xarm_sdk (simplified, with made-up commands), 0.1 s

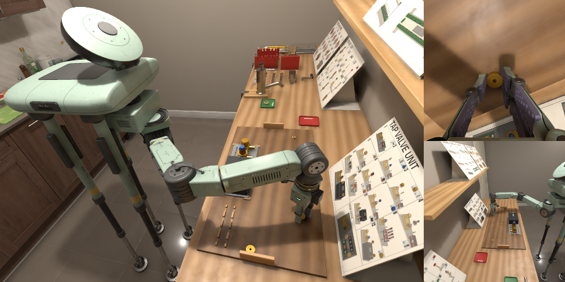R 802 -184 35, 0 0 -100, 49 87 0, 26. Base. Camera 723 -694 727, -28 75 -60, 96 26 -12
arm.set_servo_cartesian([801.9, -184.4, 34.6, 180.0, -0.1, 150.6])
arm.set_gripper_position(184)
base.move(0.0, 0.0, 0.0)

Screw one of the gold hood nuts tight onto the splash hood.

arm.set_servo_cartesian([801.9, -184.3, 34.7, 180.0, -0.1, 150.6])
arm.set_gripper_position(146)
base.move(0.0, -0.1, 0.0)
